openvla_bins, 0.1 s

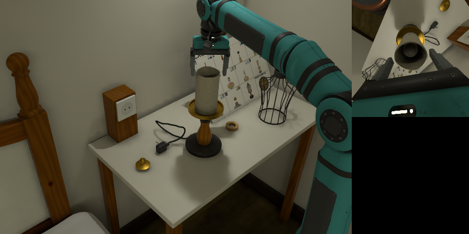R 110 -152 1240, -1 81 59, -100 1 -3, 95. Camera 938, 1 -81 -59

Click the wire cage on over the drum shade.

140 115 127 131 127 127 221
